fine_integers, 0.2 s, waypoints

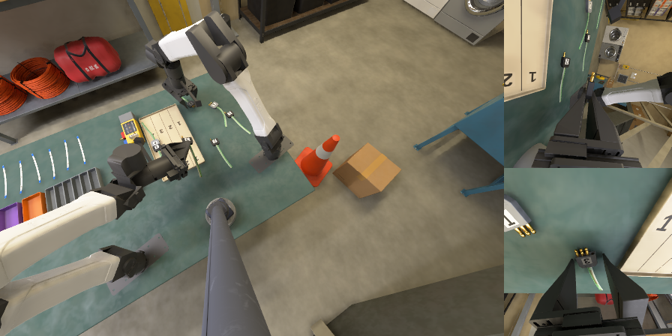R 481 -190 13, 23 3 -97, -14 99 0, 49. L 241 -58 117, 3 -92 -39, -5 -39 92, 8. Camera -118 -37 619, 27 -24 -93, -66 -75 0
48133,-19028,1307,-2015,28993,234,4920,24086,-5760,11684,19715,-345,610,804

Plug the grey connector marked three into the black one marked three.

48133,-19028,1307,-2030,28990,231,4704,24086,-5759,11685,19709,-347,614,0
